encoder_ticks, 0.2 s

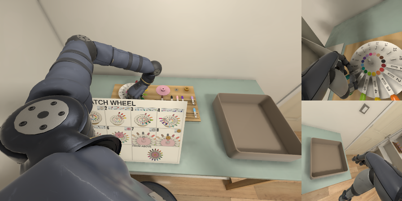R joints 103 52 -71 122 78 -98 67, 475 -183 417, 0 0 -100, 100 0 0, 96, tips 15 -12 123, 21 106 124, 4 106 125, -13 107 122, -28 104 102. L joints 80 59 -111 86 90 -98 -170, 403 442 54, 1 4 -100, 95 -32 -1, 4, tips 18 -33 106, 18 -60 108, 6 -43 73, -10 -41 65, -21 -39 59. Torso joints 721. Base. Head 43 51. Camera 106 51 646, 46 42 -78, 68 -74 0
3222,2637,1246,3434,2933,934,2807,96,15,-12,123,21,106,124,4,106,125,-13,107,122,-28,104,102,2959,2722,787,3032,3078,937,118,4,18,-33,106,18,-60,108,6,-43,73,-10,-41,65,-21,-39,59,721,0,0,2048,2532,2633

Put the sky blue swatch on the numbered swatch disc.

3223,2637,1246,3431,2934,934,2805,96,15,-12,123,21,106,124,4,106,125,-13,107,122,-28,104,102,2980,2702,778,2997,3144,929,165,4,18,-33,107,18,-60,108,6,-43,73,-10,-40,66,-21,-39,59,720,0,0,2048,2531,2632
